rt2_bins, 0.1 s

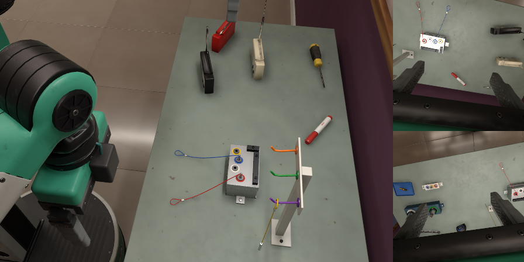R 510 -271 474, 0 0 -100, 0 100 0, 102. L 662 206 480, -2 0 -100, -2 100 0, 108. Camera 675 -483 924, -8 60 -79, 99 13 0

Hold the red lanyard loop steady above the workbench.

0 129 135 119 128 128 131 39 130 125 119 128 134 135 45
